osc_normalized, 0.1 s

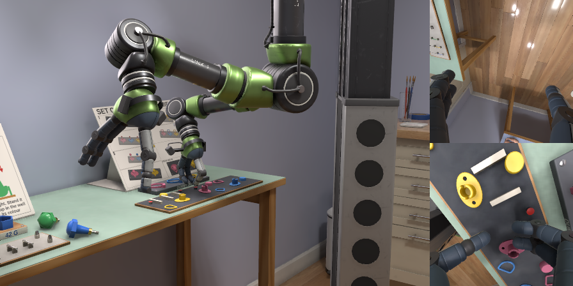R 355 -265 861, 0 0 -100, 62 -78 0, 27, tips 0 -23 130, 12 22 131, -12 22 131. L 369 447 1057, 31 17 -93, -86 47 -20, 126, tips 0 75 145, 12 -74 147, -12 -74 147. Base. Camera 68 1386 1264, 13 -98 -16, -99 -13 0

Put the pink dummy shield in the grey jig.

[-0.001, -0.006, 0.027, 0.000, 0.000, 0.000, 0.56, 0.000, 0.000, 0.000, 0.000, 0.000, 0.000, 0.000, 0.000, 0.000, 0.000, 0.000, 0.000, 0.000, 0.000, 0.000, -1.00, 0.000, 0.000, 0.000, 0.000, 0.000, 0.000, 0.000, 0.000, 0.000, 0.000, 0.000, 0.000]
